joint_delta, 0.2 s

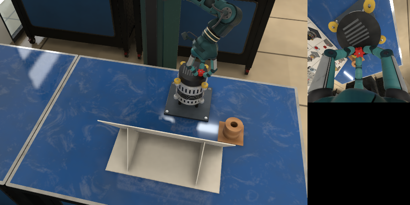R joints -99 65 21 -37 -102 -68, 56 557 212, 0 0 -100, -96 26 0, 25, tips 0 -21 151, 20 11 152, -17 10 152. Torso joints 774. Base. Camera 614 1116 981, -33 -53 -78, -84 54 -1

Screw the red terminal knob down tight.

R496444624477490400500t500500500i500500500m500500499 B500500500
